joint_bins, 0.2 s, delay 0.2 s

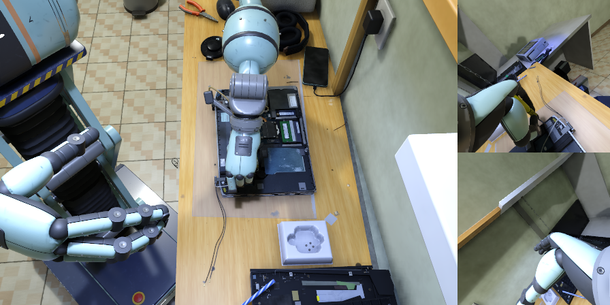R joints 63 36 -30 127 -118 72 -74, 505 -37 492, 7 94 -32, 99 -10 -8, 96, tips 15 -12 123, 21 106 124, 4 106 125, -13 107 122. L joints 43 66 -63 121 67 -48 -2, 447 216 76, 0 1 -100, -61 79 1, 0, tips 18 -34 106, 19 -56 108, 7 -44 63, -10 -42 56. Torso joints 488. Camera 707 -103 814, -36 41 -84, 74 67 1

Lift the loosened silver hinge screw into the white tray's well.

128 128 128 128 128 128 128 255 128 128 128 128 128 128 128 128 128 128 128 128 116 117 137 140 82 85 204 1 128 128 128 128 128 128 128 128 128 128 128 128 128
